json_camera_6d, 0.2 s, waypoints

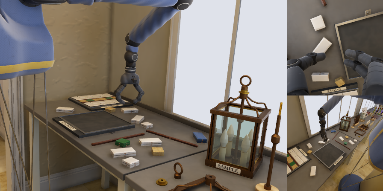R -86 40 1773, -6 97 21, -94 2 -35, 53, tips 0 -38 163, 15 37 164, -15 37 164. Base. Camera 553, 6 -97 -22
{"arm": {"position": [-0.086, 0.040, 1.773], "rotation": [0.348, 0.223, -0.911, -0.935, 0.018, -0.353], "gripper": 0.053, "thumb": [0.000, -0.038, 0.163], "index": [0.015, 0.037, 0.164], "middle": [-0.015, 0.037, 0.164]}, "base": [0.000, 0.000, 0.000]}

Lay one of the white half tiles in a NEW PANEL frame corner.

{"arm": {"position": [-0.058, 0.058, 1.760], "rotation": [0.428, 0.221, -0.876, -0.901, 0.036, -0.431], "gripper": 0.054, "thumb": [0.000, -0.039, 0.163], "index": [0.015, 0.038, 0.164], "middle": [-0.015, 0.038, 0.164]}, "base": [0.000, 0.000, 0.000]}
